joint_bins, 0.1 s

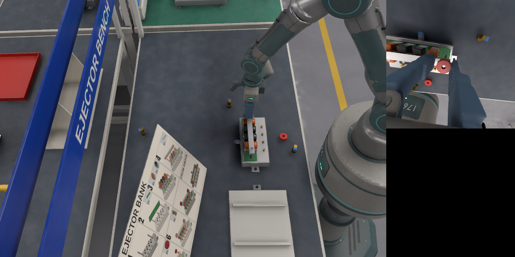R joints 16 28 125 0 27 163, 450 -123 110, 1 0 -100, 2 -100 0, 34. Torso joints 269. Base. Camera 442 728 1227, 15 -54 -83, -98 -18 -6

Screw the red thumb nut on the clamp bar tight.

128 128 128 128 128 128 120 128 128 128 128
